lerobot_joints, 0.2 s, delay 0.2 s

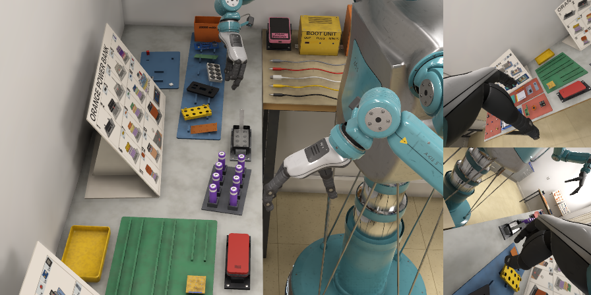R joints 37 73 -48 103 116 -60 -95, 394 -299 925, 23 15 -96, -19 98 10, 20, tips 15 23 125, 15 73 126, 6 43 74. L joints 11 83 27 124 82 -89 31, 393 409 1179, 0 0 -100, -100 0 0, 96, tips 15 12 123, 21 -106 124, 4 -106 125. Torso joints 351. Base. Camera 664 1145 1997, -12 -73 -67, -99 16 1
{"right_j1.pos": 36.8, "right_j2.pos": 72.7, "right_j3.pos": -47.7, "right_j4.pos": 103.2, "right_j5.pos": 115.9, "right_j6.pos": -60.2, "right_j7.pos": -95.4, "right_grip.pos": 21, "right_thumb_x.pos": 14.9, "right_thumb_y.pos": 22.9, "right_thumb_z.pos": 124.5, "right_index_x.pos": 15.2, "right_index_y.pos": 73.3, "right_index_z.pos": 125.7, "right_middle_x.pos": 6.0, "right_middle_y.pos": 43.4, "right_middle_z.pos": 74.0, "left_j1.pos": 10.6, "left_j2.pos": 82.6, "left_j3.pos": 27.0, "left_j4.pos": 124.2, "left_j5.pos": 82.0, "left_j6.pos": -89.3, "left_j7.pos": 30.6, "left_grip.pos": 100, "left_thumb_x.pos": 15.1, "left_thumb_y.pos": 11.9, "left_thumb_z.pos": 123.1, "left_index_x.pos": 21.2, "left_index_y.pos": -105.6, "left_index_z.pos": 124.3, "left_middle_x.pos": 4.1, "left_middle_y.pos": -106.2, "left_middle_z.pos": 125.3, "t1.pos": 350.7, "forward.pos": 0.0, "left.pos": 0.0, "turn_left.pos": 0.0}

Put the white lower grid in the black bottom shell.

{"right_j1.pos": 28.1, "right_j2.pos": 80.3, "right_j3.pos": -45.6, "right_j4.pos": 98.5, "right_j5.pos": 123.7, "right_j6.pos": -48.2, "right_j7.pos": -97.6, "right_grip.pos": 8, "right_thumb_x.pos": 14.9, "right_thumb_y.pos": 23.9, "right_thumb_z.pos": 124.4, "right_index_x.pos": 15.3, "right_index_y.pos": 67.9, "right_index_z.pos": 125.6, "right_middle_x.pos": 6.0, "right_middle_y.pos": 43.4, "right_middle_z.pos": 75.0, "left_j1.pos": 10.5, "left_j2.pos": 82.7, "left_j3.pos": 27.0, "left_j4.pos": 124.2, "left_j5.pos": 81.9, "left_j6.pos": -89.3, "left_j7.pos": 30.6, "left_grip.pos": 100, "left_thumb_x.pos": 15.1, "left_thumb_y.pos": 11.9, "left_thumb_z.pos": 123.1, "left_index_x.pos": 21.2, "left_index_y.pos": -105.6, "left_index_z.pos": 124.3, "left_middle_x.pos": 4.1, "left_middle_y.pos": -106.1, "left_middle_z.pos": 125.3, "t1.pos": 350.7, "forward.pos": -0.1, "left.pos": 0.0, "turn_left.pos": 0.0}
